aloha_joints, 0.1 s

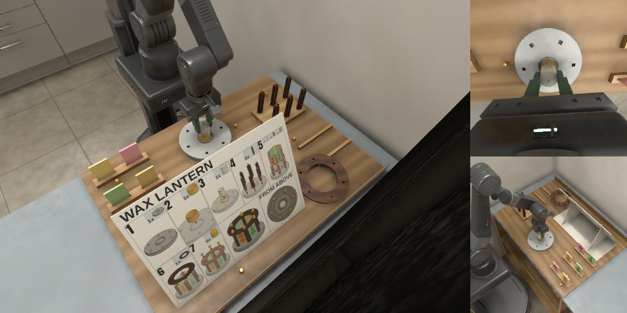R joints 0 30 107 0 43 0, 439 -64 90, 0 0 -100, 0 -100 0, 33. Torso joints 462. Base. Camera 944 -339 760, -44 35 -83, 61 79 1
[-0.003, 0.518, 1.873, 0.000, 0.752, 0.006, 0.30, 0.462, 0.000, 0.000, 0.000]

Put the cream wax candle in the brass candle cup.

[-0.005, 0.539, 1.881, 0.000, 0.723, 0.007, 0.27, 0.462, 0.000, 0.000, 0.000]
